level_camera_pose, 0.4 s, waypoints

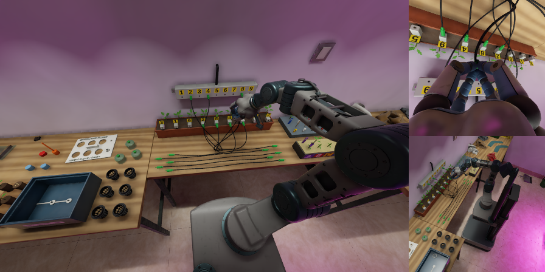R 160 455 536, -27 79 54, -88 -43 19, 2, tips 0 -13 160, 14 0 160, 0 8 158, -10 0 159. Base. Head -8 50. Camera 726, 0 77 64, 100 0 0
R540614384473579554412457519002t500500500i500500500m500500500r500500500 B500500500 E500500

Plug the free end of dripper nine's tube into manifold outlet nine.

R563609395489580559421457544000t500518490i475500486m500481489r519500489
